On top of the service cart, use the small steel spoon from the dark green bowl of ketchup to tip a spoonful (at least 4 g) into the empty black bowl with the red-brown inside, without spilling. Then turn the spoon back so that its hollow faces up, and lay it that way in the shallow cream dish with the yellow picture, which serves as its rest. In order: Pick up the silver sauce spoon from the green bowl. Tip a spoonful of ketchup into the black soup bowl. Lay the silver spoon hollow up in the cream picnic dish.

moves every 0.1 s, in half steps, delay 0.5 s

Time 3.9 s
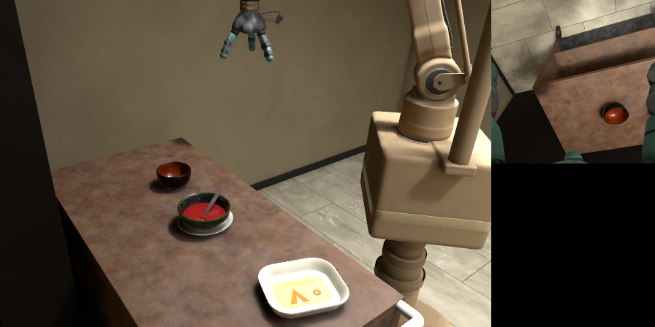C527 R504577587500600500484500401133t500420620i570540620m430540620e606498560

hold
R500500497500502500500t500504500i497498500m503498500
R499502493499506501500t500507500i494496500m506496500
R493508481494514506500t500510500i491495500m509495500
R487516466490526507500t500511499i491495499m509495499
R481520449486540508500t500511499i491495499m509495499
R477524436480550511500t500511499i491495499m509495499
R477526430476554509500t500511500i491495500m509495500
R476524429473556506500t500511500i490494500m510494500
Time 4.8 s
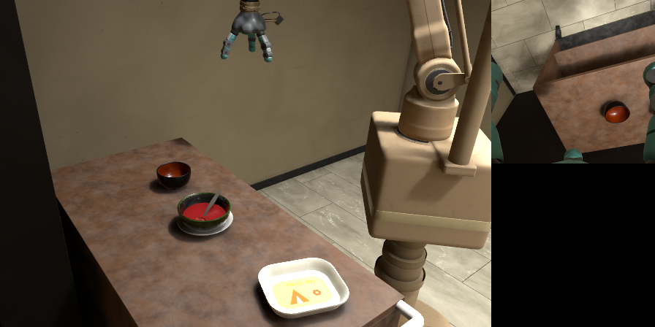C527 R504577586499600499480499402129t500425620i565537620m435537620e606498560

R478522427472556505500t500511500i490494500m510494500
R482520429470554501500t500512500i490494500m510494500
R484518432469554499500t500512500i490494500m510494500
R484516432468554498500t500512500i490494500m510494500
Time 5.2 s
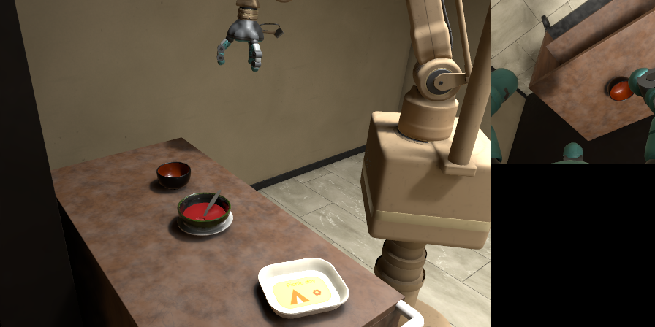C527 R499582574490599489451485414104t500438619i554531619m446531619e606498559

R486514433465552495500t500512500i490494500m510494500
R487512432465550492500t500512500i489494500m511494500
R489510436465548489500t500512500i489494500m511494500
R491510436462548486500t500512500i489494500m511494500
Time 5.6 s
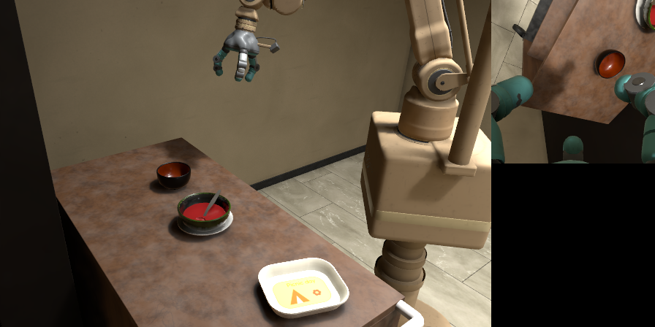C527 R495587559480595475422469446078t500452619i543525620m457525620e605499557

R493508438461548485500t500511500i489494500m511494500
R494506439462546484500t500505500
R494506439459544481500t500504500
R494504442459542478500t500503499i496498498m504498498
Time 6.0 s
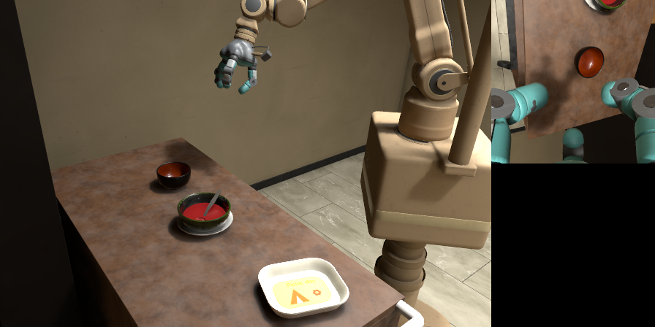C527 R491590544472588461407465489052t500466620i533519620m467519620e604499556

R497504445459542478500t500508496i491495494m509495494
R501502446460540475500t500502499i497498498m503498498
R503500448458538474500t500504498i494496497m506496497
R501502449460536472500t500505497i492495495m508495495
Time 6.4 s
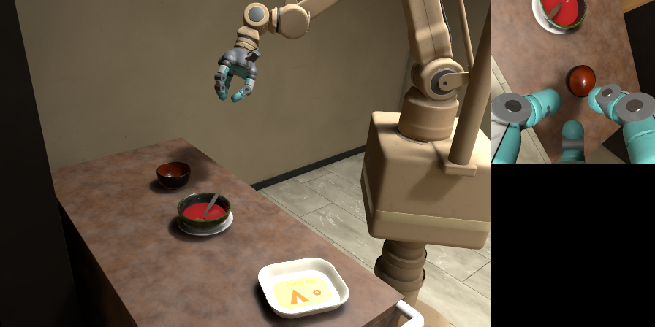C527 R490592530465578449407479531029t500476620i522513620m478513620e602500554

R501502452458534471500t500506496i491495494m509495494
R501500452458534468500t500495503i505503504m495503504
R504498455458532468500t500493504
R505498456458530468500
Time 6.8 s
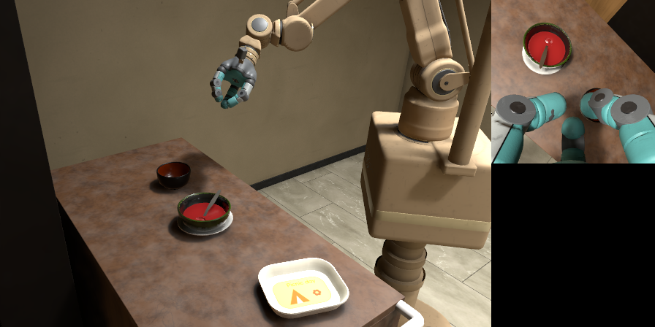C527 R489593518460567438421509560017t500481618i517510617m483510617e599501552

R505500462461526468500
R505500470468520472500
R503498480479514481500
R503498489487508490500
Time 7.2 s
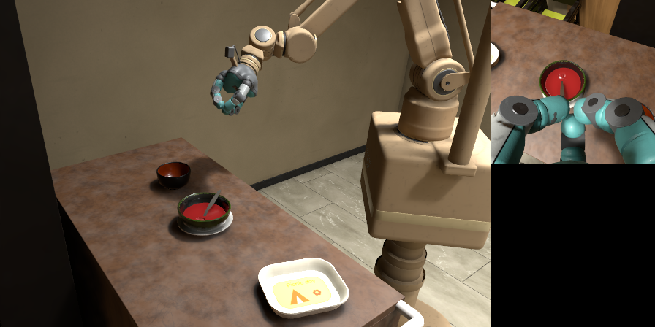C527 R489593507457556429445546570010t500483617i513507616m487507616e596502550

R500498494493504496500
hold
hold
R501500501
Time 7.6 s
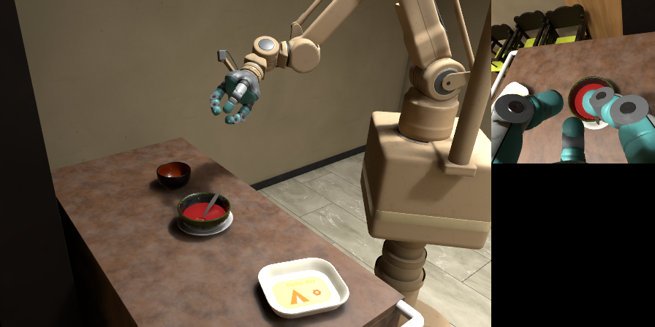C527 R490593500454546424470573562022t500478619i519511620m481511620e594504548

hold
hold
hold
R500506500e500506500
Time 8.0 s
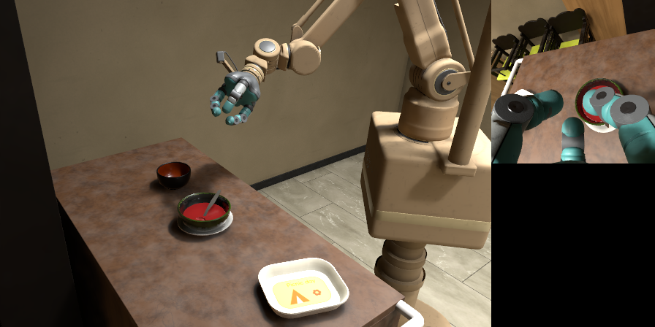C527 R490593498454544423474576559023t500478619i519511620m481511620e593504548

R500516500e500518500
R500528500e503528500
R503536500e500536500
R503546500e497542500
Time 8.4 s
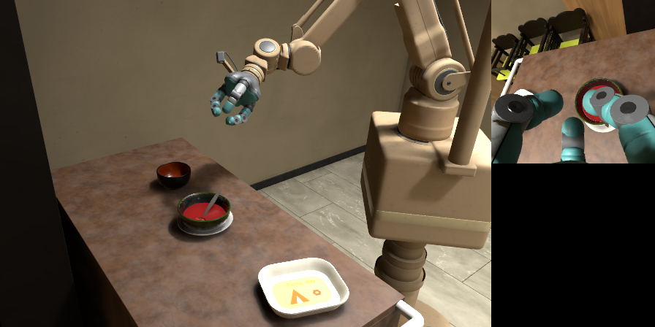C527 R490593498454544423474576559023t500478619i519511620m481511620e593504548

R500548500e494544500
R500542500e497540500
R500538500e500540500
R501538501e503542500
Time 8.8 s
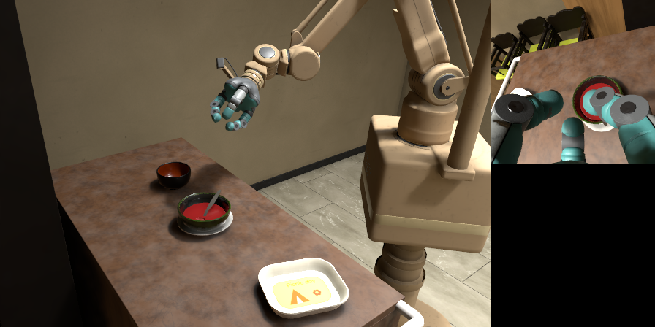C527 R490598498454544423474576559023t500478619i519511620m481511620e593508548

R500544500e500544500
R500542500e500542500
R500540500e500540500
R501536501e503538500
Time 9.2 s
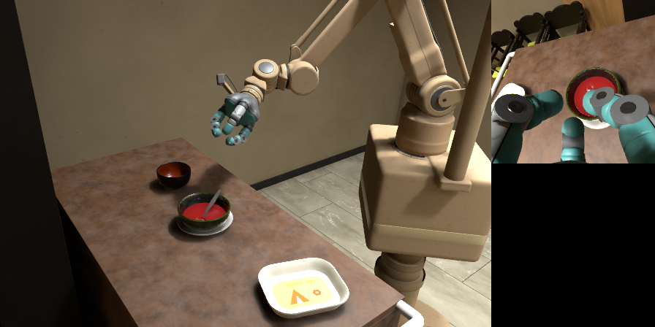C527 R490607498454544423474576559023t500478619i519511620m481511620e592517548

R500538500e500540500
R500540500e500542500
R500540500e503542500
R501540501e500542500
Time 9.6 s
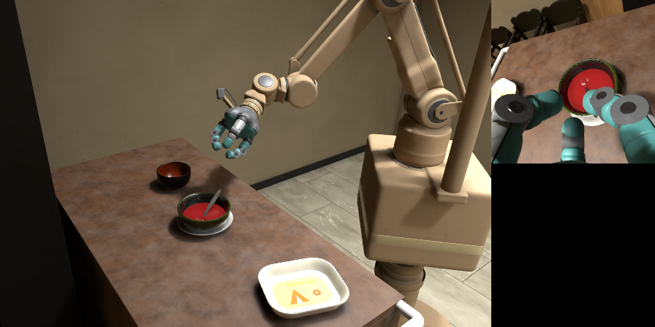C527 R490617498454544423474576559023t500478619i519511620m481511620e592526548

R501540501e500542500
R500542500e500542500
R500542500e499540499
R500538500e500538500
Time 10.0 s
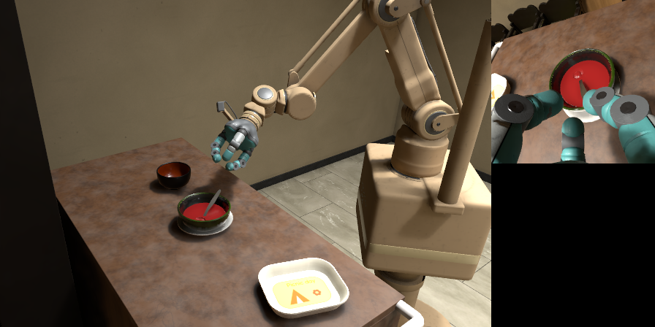C527 R490626498454544423474576559023t500478619i519511620m481511620e592535548

R500530500e506536500
R501522499e511532500
R503512500
hold
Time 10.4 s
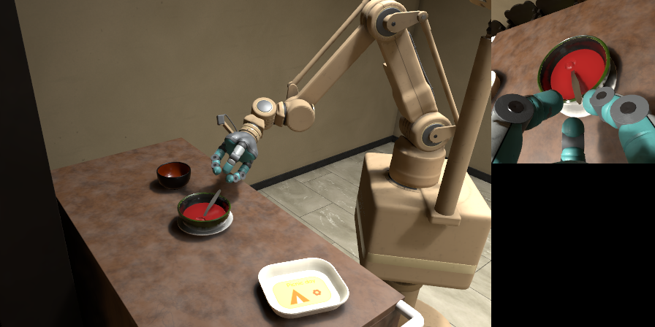C527 R490635498454544423474576559023t500478619i519511620m481511620e592544548

hold
hold
R500500500
hold
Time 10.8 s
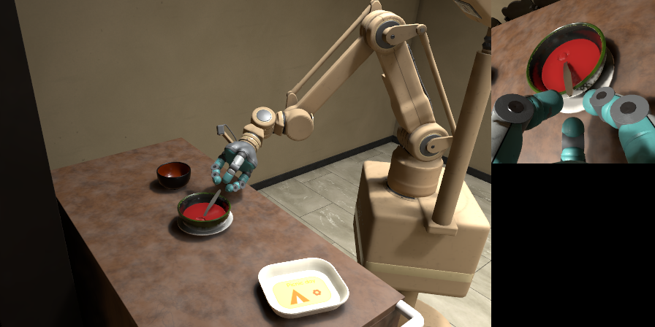C527 R490642498454544423474576559023t500478619i519511620m481511620e593552548

R497500497
R493502493
R489504486500498500500
R486506480
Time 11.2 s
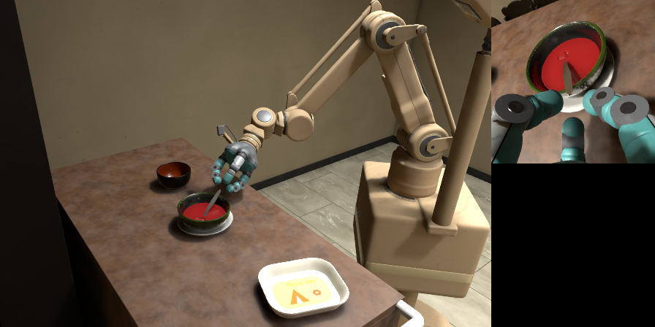C527 R490642498454544423474576559023t500478619i519511620m481511620e593553548

R488508479
R491508479
R493506484
R496504490
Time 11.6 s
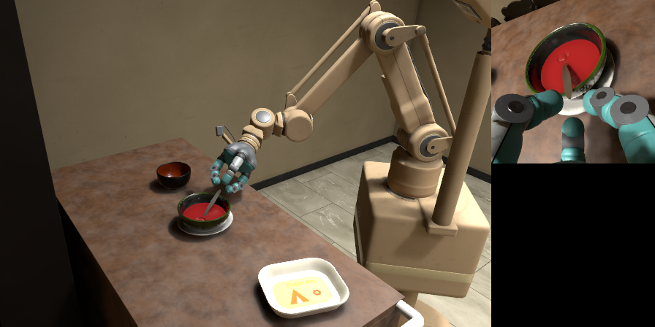C527 R489642497454544423474576559023t500478619i519511620m481511620e593553547

hold
R499500499
hold
hold
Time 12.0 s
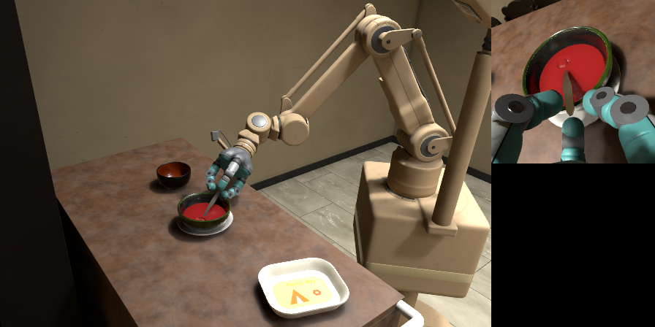C527 R487643493455544423474576559023t500478619i519511620m481511620e590555546

Ri499500500m501500500
Rt500503500i496498503m504498503
Rt500504500i494497502m506497502
Rt500505500m506496500
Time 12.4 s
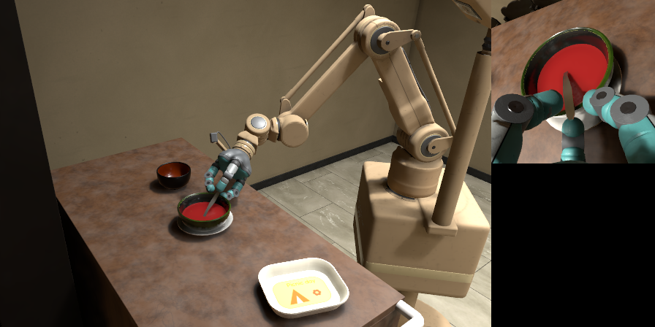C527 R486644492454544423474576559023t500478619i519511620m481511620e589556545

Rt500505500i494497498m506496497
Rt500505500
Rt500505500
Rt500505500
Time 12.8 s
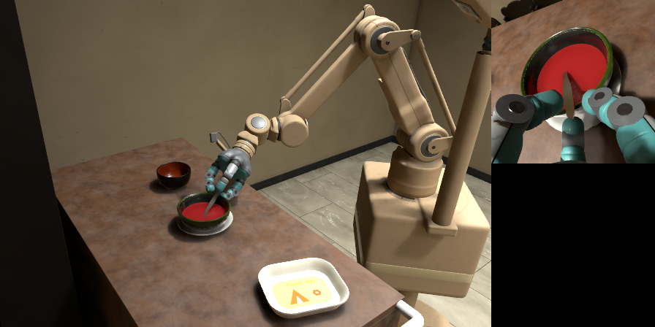C527 R486644492454544423474576559021t500479619i518510623m481511623e589556545

Rt500505499
R501500499t500505498i498499499
Rt500501500
Rt500505496i494496496m504498497
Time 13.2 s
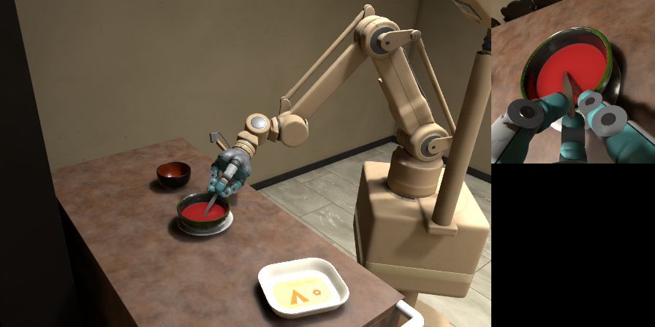C527 R486644492454544423474576559009t500485620i514508622m488507621e589556545

Rt500514490i481489486m516491487
Rt500521482i473484472m524486474
Rt500520482i475485473m524486473
hold
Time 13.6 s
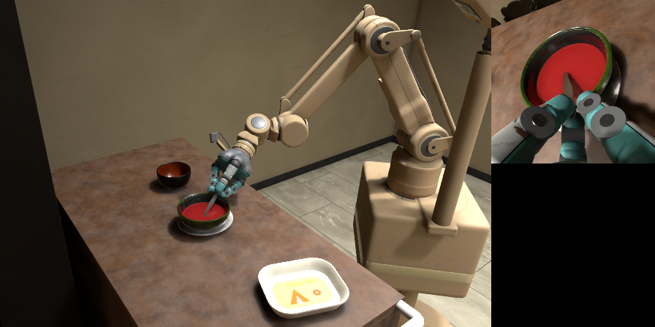C527 R486644492454544423474576559006t500489620i513508622m488507621e589556545

hold
Ri477487475
hold
R501498501
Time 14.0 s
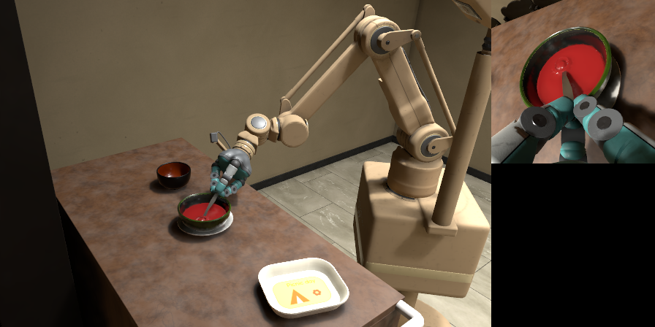C527 R486644492454544423474576559000t500492618i509505620m490506619e589556545

R503496503
R503496506t499517485i479488479m521487477
R503496509t499513489i484491486m517490484
R504496507
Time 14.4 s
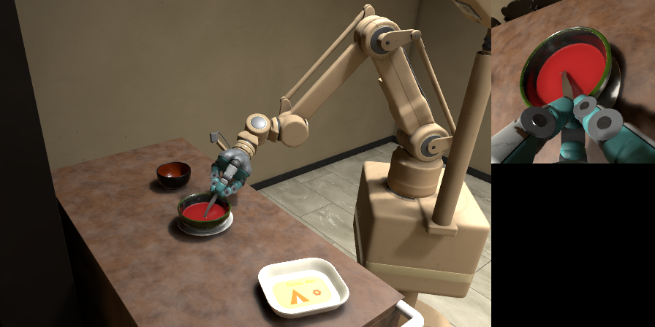C527 R486644492454544423474576559000t500492618i509505619m490506619e589556545

Rt499514489m517489484
R501498501t499514489m517489484
hold
Rt499514489m516489483
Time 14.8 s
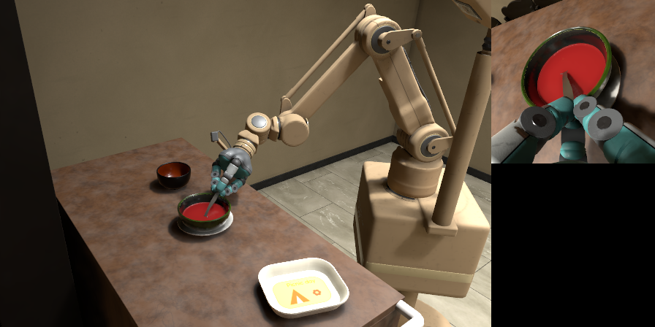C527 R486644493455544423474576559000t500492618i509505619m490506619e589555545

Rt499514489m516489483
Rt499510493i489493491m512492489
Rt500503498i496498497m504497497
Rt500499500i501500500m500500499
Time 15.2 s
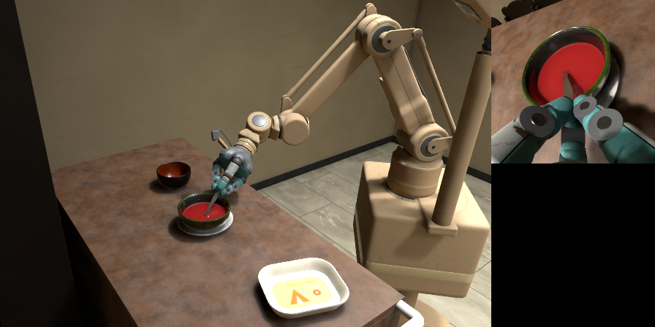C527 R487643494454544423474576559000t500491618i509505620m490506619e590555546

Rm499501497
Rt500499499m498501496
Rt500499499i500500501m498501497
Rt500496499i502501501m496502498
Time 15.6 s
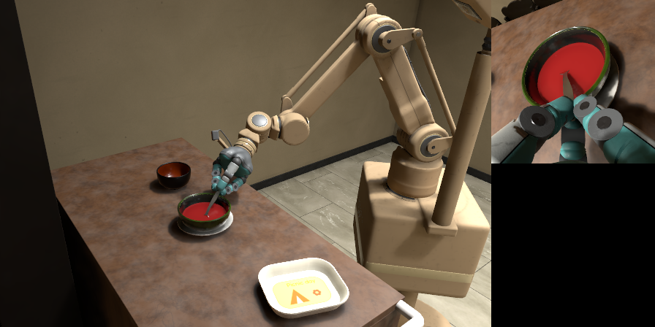C527 R487643494454544423474576559000t500491618i509505620m490506619e590555546

Rt500490501i505503503m491505501
Ri506503499m491505502
Rt500494501m493504503
Rt500498501m497502503
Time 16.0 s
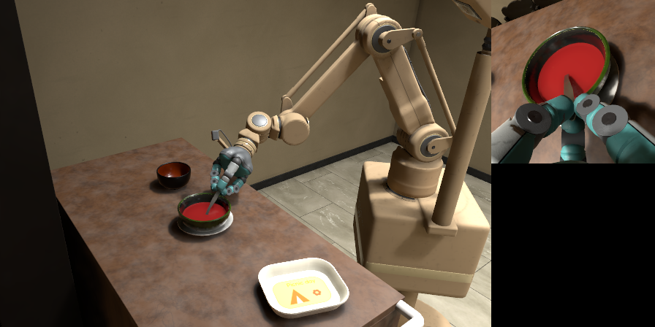C527 R487643494454544423474576559004t500489618i511506620m488507617e590555546

Rm500500502
hold
Rm502499500
Rm502499500
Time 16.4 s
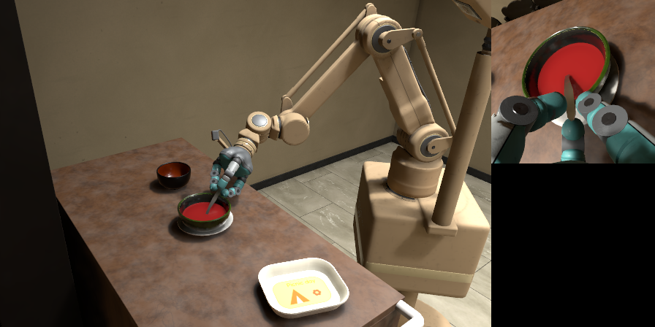C527 R487643494454544423474576559015t500482619i513507622m482510617e590555546

Rm503498500
R499500496504500499500
R497502494506500497500
R497502494506500497500m501499500
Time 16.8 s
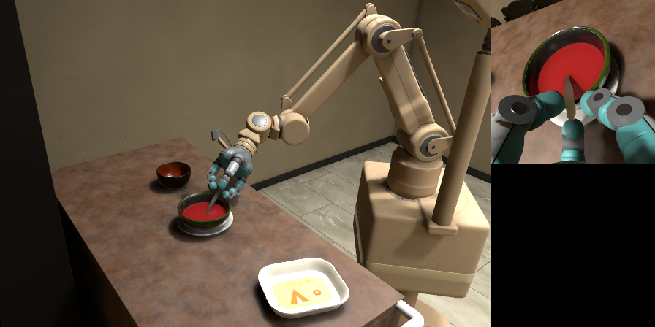C527 R487643494454544423474576559021t500480620i517510620m480512620e590555546

R497502494
hold
hold
hold
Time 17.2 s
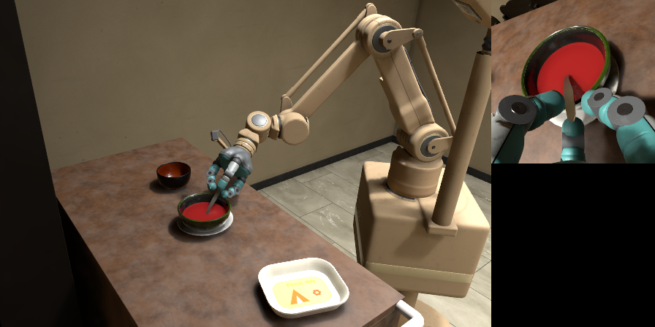C527 R486643493455546423474575560020t500480620i517510620m482510620e590555546

Rt500502500i498499502m502499502
Rt500505500i495497501m505497501
Rt500505500m505497501
Rt500505500i495497499
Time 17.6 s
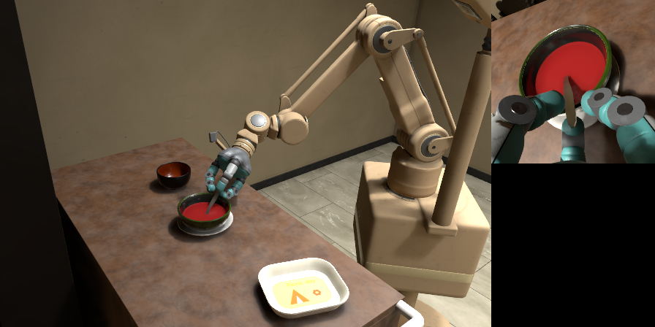C527 R486644492455548424475575562019t500480620i517510620m483510620e590555545

Rt500506500m504498499
Rt500505500
Rt500506498i498499499
hold
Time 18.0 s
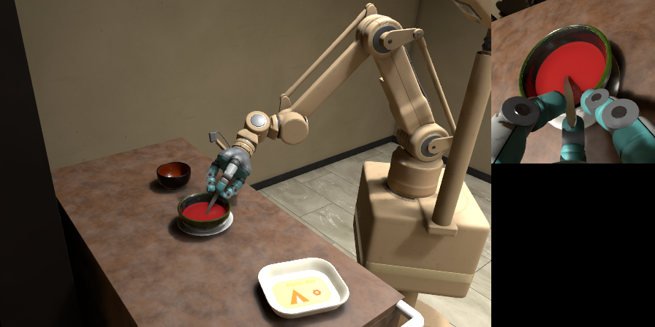C527 R486644492455548424475575562015t500483620i516509622m484509622e590555545

Rt500501499
Rm498501501
Rt500505497i495497497m505497497
Rt500514490i484491487m518490486
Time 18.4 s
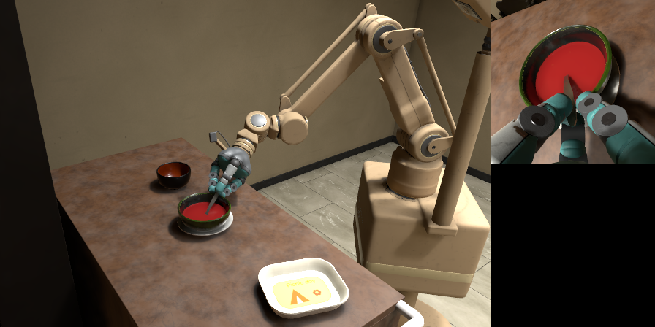C527 R486644492455548424475575562006t500488620i513507622m488507622e590555545

Rt500521483i475486474m527484473
Rt500521482i475486472m527485471
Ri476486473
hold
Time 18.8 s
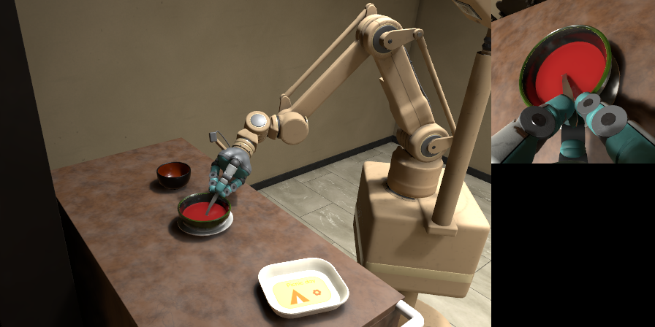C527 R486644492455548424475575562005t500489619i512507621m487507622e590555545

hold
R501494504510500496500
R501488507517500492500
R503486509519500490500
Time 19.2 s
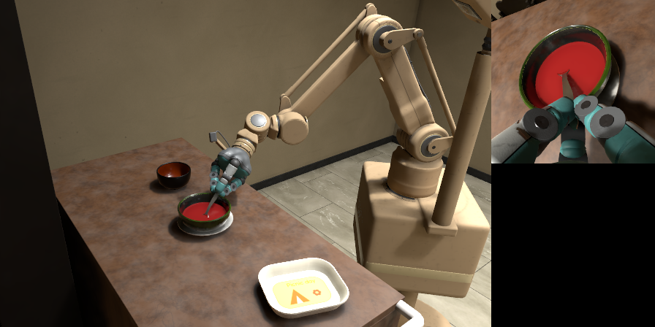C527 R486644492455548424475575562000t500493618i509505619m490506620e590555545

R501490507514500492500
R499498501504500499500
R496506493493500504500
R495510491484500507500
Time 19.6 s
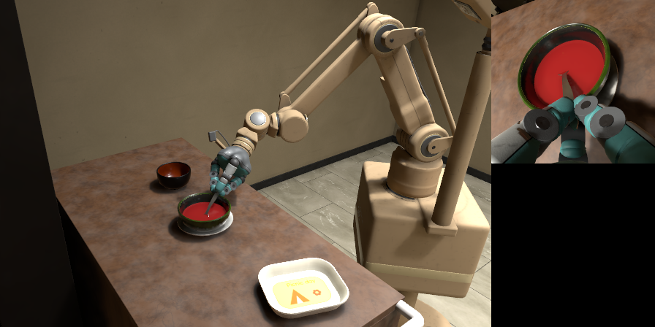C527 R486643493456552427476572565000t500493618i509505619m490506620e591554545

R494508494481500510500
R497506500474500514500
R501506501466500516500
R503506506459500520500
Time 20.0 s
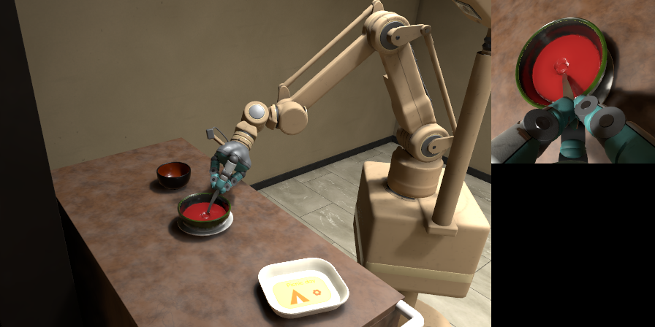C527 R486642493458558430479568570000t500493618i509505619m490506620e594552545

R504504507456500520500
R504502507460500519500
R504500510466500516500
R503494509476498512500
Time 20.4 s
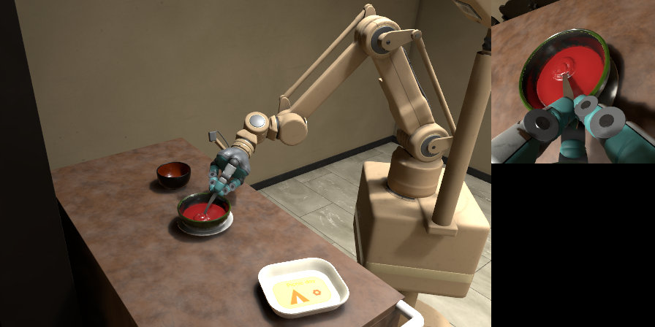C527 R485644492454542422473577558000t500493618i509505619m490506620e589555545

R503488506483498508500
R503486503
R503488503
hold
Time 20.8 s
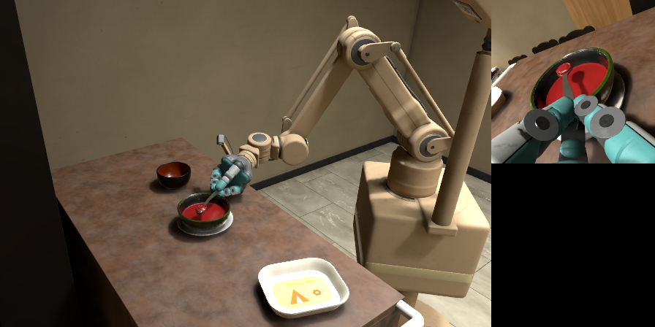C527 R486644494450510414460586533000t500493618i509505619m490506620e578563546

hold
hold
hold
hold
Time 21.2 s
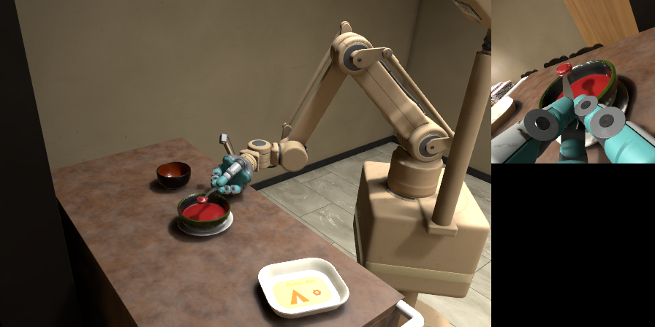C527 R486642495450498413456587523000t500493618i509505619m490506620e574567547

hold
hold
hold
hold
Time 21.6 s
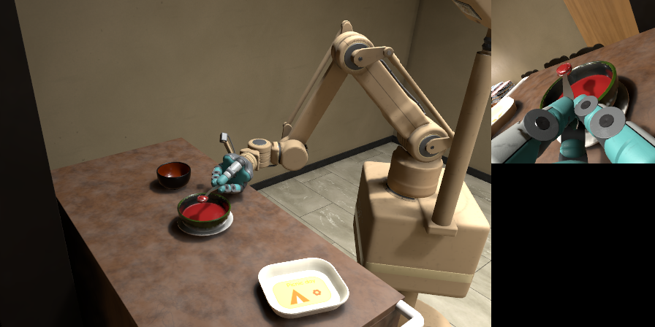C527 R487642495450498413456587523000t500493618i509505619m490506620e575567547

hold
hold
hold
hold
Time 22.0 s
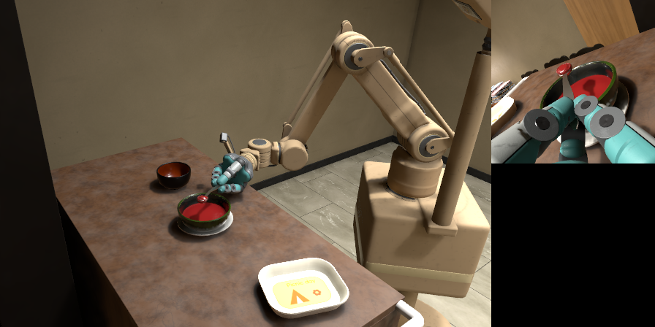C527 R486642495450498413456587523000t500493618i509505619m490506620e575567547

hold
R499498501
R498498504
R497498508
